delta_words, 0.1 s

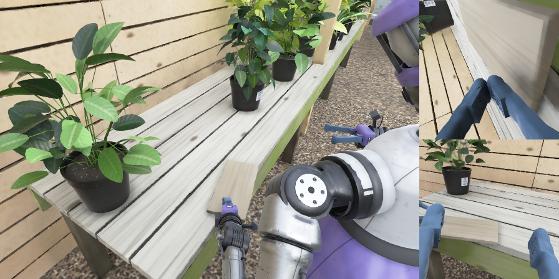R 431 475 723, -98 7 21, 22 19 96, 100. L 61 667 576, -1 34 94, 1 94 -34, 0. Camera 720, 0 57 82, 100 0 0

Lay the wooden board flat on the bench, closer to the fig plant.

R right 0 L right 6 down 9 near 48 tipaway 9 tipleft 1 open 40
